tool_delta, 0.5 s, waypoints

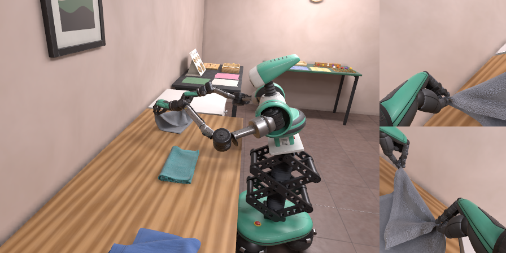R -23 625 1851, -39 92 6, -91 -39 15, 0, tips 15 36 126, 25 48 125, 4 50 125, -10 43 56, -22 42 51. L -183 604 1642, -52 80 30, 69 60 -42, 0, tips 15 -36 125, 25 -50 125, 2 -47 125, -10 -43 56, -22 -42 51. Base. Camera 1540, 1 39 92, 100 -3 0

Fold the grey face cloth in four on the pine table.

R483515536506499502500t503528489i496491497m501491495r499499500l500500500 L506493544502501501500t503476490i496510496m502508495r500500500l500500500
